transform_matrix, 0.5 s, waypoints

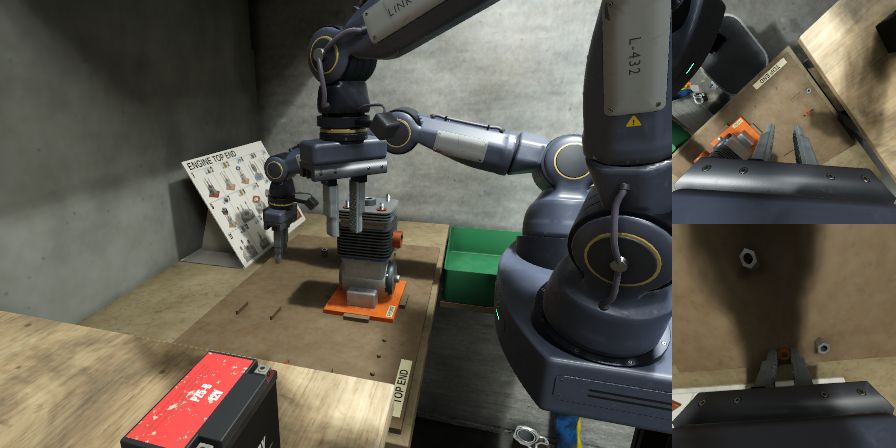R 705 -225 823, 7 0 -100, 0 100 0, 19. L 406 189 1051, 0 0 -100, 70 71 0, 26. Base. Camera 242 742 1242, 29 -91 -31, -95 -30 -1
right matrix: -0.998 -0.005 0.066 0.705 -0.005 1.000 0.000 -0.225 -0.066 0.000 -0.998 0.823; gripper: 0.019
left matrix: -0.712 0.702 -0.004 0.406 0.702 0.712 0.000 0.189 0.002 -0.003 -1.000 1.051; gripper: 0.026
base: 0.000 0.000 0.000

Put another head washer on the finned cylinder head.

right matrix: -0.998 -0.005 0.065 0.704 -0.005 1.000 0.000 -0.225 -0.065 -0.001 -0.998 0.832; gripper: 0.014
left matrix: -0.712 0.703 -0.003 0.406 0.703 0.712 0.000 0.189 0.002 -0.002 -1.000 1.051
